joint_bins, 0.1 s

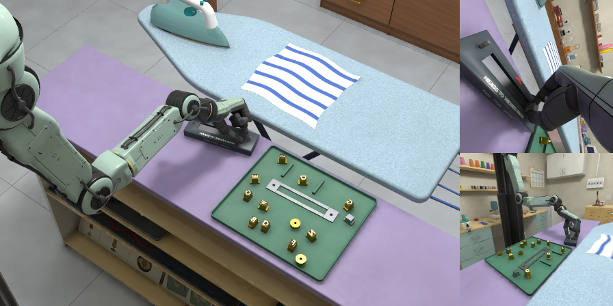R joints -24 10 83 -21 -47 -13, 664 179 45, 34 -38 -86, 82 58 6, 5, tips 19 41 148, 21 76 150, 8 54 76, -14 52 67. Torso joints 762. Camera 43 -875 1408, 31 57 -76, 87 -49 -1

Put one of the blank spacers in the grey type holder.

128 128 128 128 128 128 23 128 125 128 127 131 128 128 128 129 128 128 129 128
